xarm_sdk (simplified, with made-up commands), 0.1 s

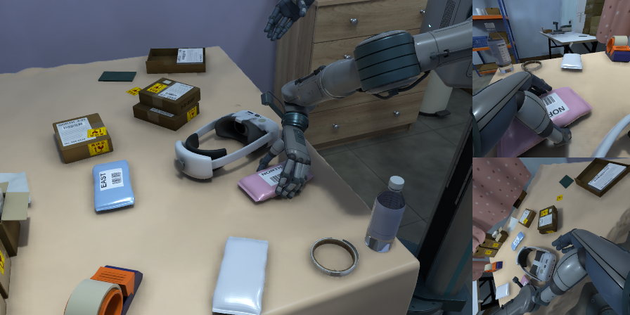R 486 -116 269, 13 93 -34, 77 -31 -55, 93, tips 15 -10 122, 21 103 119, 4 105 123, -13 105 119, -28 101 98. L 503 248 18, 49 35 -80, 45 -89 -10, 85, tips 18 4 122, 21 -96 121, 4 -97 123, -12 -101 119, -28 -96 101. Camera 526 990 622, 6 -80 -59, -100 -8 0
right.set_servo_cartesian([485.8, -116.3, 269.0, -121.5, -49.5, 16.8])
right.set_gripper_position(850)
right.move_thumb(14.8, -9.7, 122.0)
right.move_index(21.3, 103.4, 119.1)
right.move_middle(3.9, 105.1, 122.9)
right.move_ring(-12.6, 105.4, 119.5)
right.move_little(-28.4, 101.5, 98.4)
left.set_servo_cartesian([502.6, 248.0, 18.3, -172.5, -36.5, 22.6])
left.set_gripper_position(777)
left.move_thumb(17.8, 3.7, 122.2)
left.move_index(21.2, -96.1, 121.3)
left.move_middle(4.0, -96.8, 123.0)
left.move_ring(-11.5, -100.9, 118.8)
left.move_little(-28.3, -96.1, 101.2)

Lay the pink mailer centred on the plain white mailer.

right.set_servo_cartesian([486.3, -116.0, 268.9, -121.5, -49.4, 16.8])
left.set_servo_cartesian([502.4, 248.9, 16.5, -172.1, -36.3, 22.4])
left.set_gripper_position(602)
left.move_thumb(14.7, -8.0, 122.1)
left.move_index(21.2, -86.4, 122.7)
left.move_middle(4.0, -85.2, 123.0)
left.move_ring(-12.6, -87.5, 119.3)
left.move_little(-28.3, -90.9, 103.6)
